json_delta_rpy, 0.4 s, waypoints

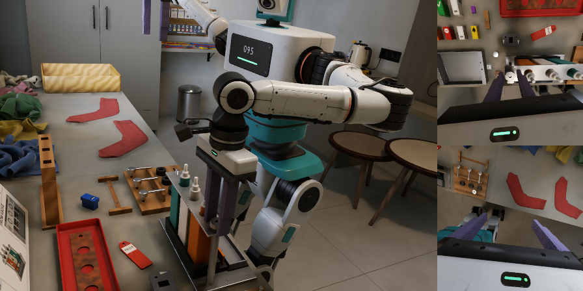R 330 -283 1194, 0 0 -100, 0 -100 0, 128. L 492 413 944, 1 0 -100, 0 -100 0, 37. Base. Camera 844 889 1362, -53 -75 -40, -84 53 10

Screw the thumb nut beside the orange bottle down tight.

{"right": {"position": {"x": 0.4, "y": 0.1, "z": 0.0}}, "left": {"position": {"x": 0.2, "y": 0.1, "z": 0.0}, "rotation": {"roll": -0.2, "pitch": 0.4, "yaw": 50.7}}, "base": {"forward": 0.1, "left": 0.0, "turn_left": 0.0}}
